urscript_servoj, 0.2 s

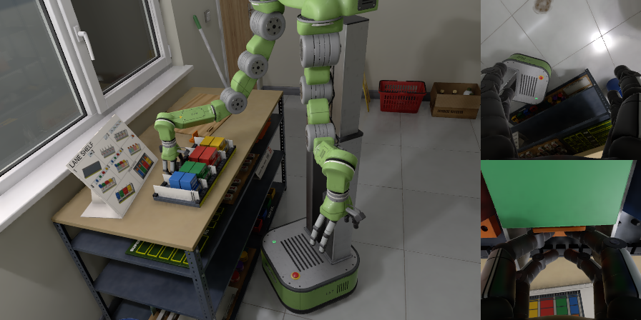R joints -4 28 -2 68 142 112 97, 577 -172 48, 4 -3 -100, 64 77 0, 10, tips 18 -14 145, 18 12 145, -18 11 146, -18 -11 146. L joints 68 -18 46 85 119 149 -114, 209 529 143, 1 0 -100, 97 26 1, 126, tips 18 74 147, 18 -74 147, -18 -74 147, -18 74 147. Torso joints 831. Base. Camera 667 1171 957, -24 -79 -56, -93 35 -10
servoj([-0.0637, 0.4902, -0.0436, 1.1901, 2.4752, 1.9518, 1.6896]) # right
rq_move(234) # right
set_thumb([0.018, -0.014, 0.145]) # right
set_index([0.018, 0.012, 0.145]) # right
set_middle([-0.018, 0.011, 0.146]) # right
set_ring([-0.018, -0.011, 0.146]) # right
servoj([1.1935, -0.3122, 0.8109, 1.4794, 2.0753, 2.6061, -1.9981]) # left
rq_move(0) # left
set_thumb([0.018, 0.074, 0.147]) # left
set_index([0.018, -0.074, 0.147]) # left
set_middle([-0.018, -0.074, 0.147]) # left
set_ring([-0.018, 0.074, 0.147]) # left
set_torso([0.831])
set_base([0.000, 0.000, 0.0000])

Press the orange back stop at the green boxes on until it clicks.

servoj([-0.0649, 0.4695, -0.0333, 1.2167, 2.4643, 1.9689, 1.6823]) # right
rq_move(255) # right
set_thumb([0.018, -0.005, 0.142]) # right
set_index([0.018, -0.001, 0.140]) # right
set_middle([-0.018, -0.002, 0.140]) # right
set_ring([-0.018, 0.002, 0.140]) # right
servoj([1.1954, -0.3151, 0.8180, 1.4779, 2.0712, 2.6120, -2.0044]) # left
set_torso([0.830])
set_base([0.000, 0.000, 0.0002])
